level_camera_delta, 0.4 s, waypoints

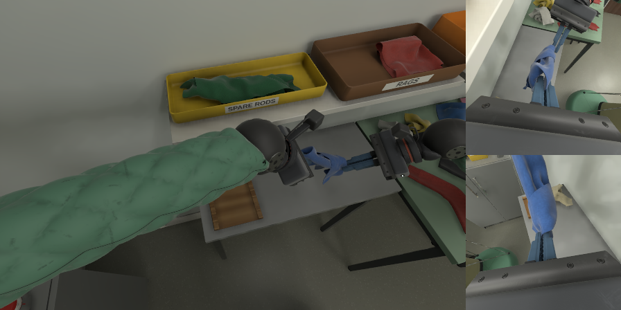R 293 524 284, -79 62 3, -6 -12 99, 3. L 154 440 254, 59 74 31, 32 13 -94, 2. Base. Camera 748, -2 85 52, 100 3 0

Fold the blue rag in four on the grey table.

R468526494497498512503 L499471500498500511498 B500500500
